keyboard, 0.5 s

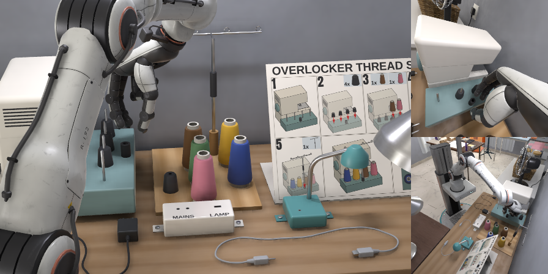R -164 601 1361, -6 98 -20, -77 8 63, 33, tips 21 39 176, 34 93 178, 9 94 178, -14 57 92, -30 56 84. Base. Camera 746, -1 43 90, 100 1 0

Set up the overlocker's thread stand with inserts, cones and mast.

> d67 f55 s37 k2 q9 j1 x1
